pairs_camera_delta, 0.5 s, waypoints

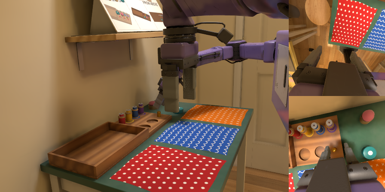R 68 35 1074, -38 80 46, 49 -24 84, 47. L 81 8 532, 5 97 24, 49 -24 84, 94. Base. Camera 373, -5 -97 -24

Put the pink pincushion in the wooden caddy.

R: position x=+0 y=-27 z=+96 rotation rx=+0.0 ry=+0.0 rz=+0.0 grip=+12 | L: position x=+0 y=+0 z=+0 rotation rx=+0.0 ry=+0.0 rz=+0.0 | base forward=+0 left=+0 turn_left=+0.0
